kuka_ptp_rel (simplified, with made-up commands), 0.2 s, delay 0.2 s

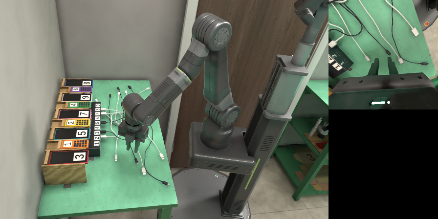R joints -37 31 100 -1 49 -39, 435 203 74, 0 -1 -100, -97 23 -1, 24. Torso joints 357. Camera 335 989 895, -1 -79 -61, -99 -7 11

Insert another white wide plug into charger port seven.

PTP_REL {A1 -3.88, A2 1.33, A3 1.88, A4 -0.34, A5 -3.39, A6 -6.47}
